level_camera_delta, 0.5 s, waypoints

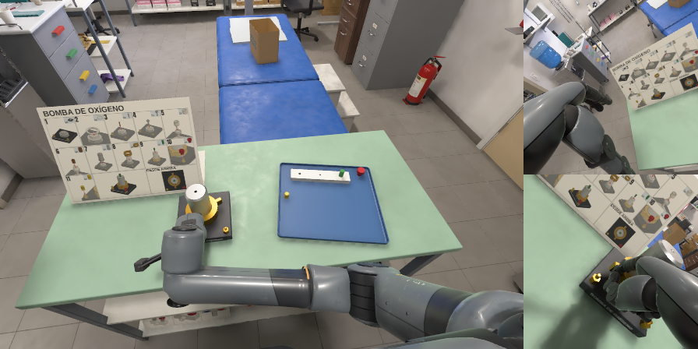R -186 627 284, 0 100 0, -24 0 97, 0, tips 36 77 95, 29 109 120, 6 40 65, -13 38 59. L -460 223 171, 0 100 -1, 43 -1 -90, 96, tips 17 13 122, 29 -106 123, 6 -107 125, -18 -107 121. Base. Head -8 50. Camera 679, 0 77 64, 100 0 0

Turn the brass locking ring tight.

R565476496500476499500t500500500i500500501m500500501r500500500 L500500500 B500500500 E500500
